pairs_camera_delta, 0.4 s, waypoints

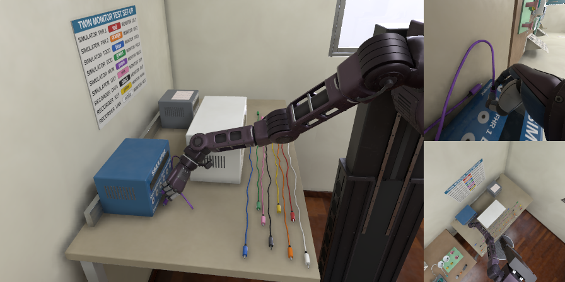R -152 174 959, -70 52 49, -5 65 -76, 4, tips 15 27 90, 16 48 92, 6 38 52, -8 36 46, -18 35 42. Base. Camera 666, -4 -87 -49

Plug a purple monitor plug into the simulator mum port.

position x=-10 y=+3 z=-1 rotation rx=+0.0 ry=-0.5 rz=-0.5 grip=-4 thumb thumb_x=+0 thumb_y=+9 thumb_z=-5 index index_x=+1 index_y=-10 index_z=-6 middle middle_x=+0 middle_y=+0 middle_z=+0 ring ring_x=+0 ring_y=-1 ring_z=+0 little little_x=+0 little_y=+0 little_z=+0 | base forward=+0 left=+0 turn_left=+0.0
